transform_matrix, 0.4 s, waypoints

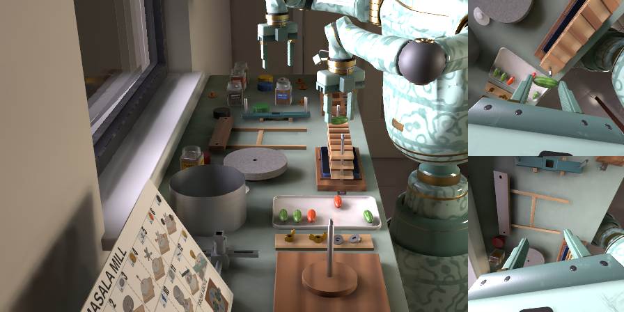R 399 -302 250, 0 1 -100, -100 1 0, 71. L 385 99 209, 1 0 -100, -100 -3 -1, 51. Base. Camera 1072 1487 774, -26 -88 -40, -95 29 -4
right matrix: -0.007 -1.000 0.002 0.399 -1.000 0.007 0.010 -0.302 -0.010 -0.002 -1.000 0.250; gripper: 0.071
left matrix: 0.034 -0.999 0.006 0.385 -0.999 -0.034 -0.002 0.099 0.003 -0.006 -1.000 0.209; gripper: 0.051
base: 0.000 0.000 0.000

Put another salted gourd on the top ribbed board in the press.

left matrix: -0.368 -0.930 0.001 0.356 -0.930 0.368 -0.002 0.054 0.001 -0.001 -1.000 0.169; gripper: 0.049
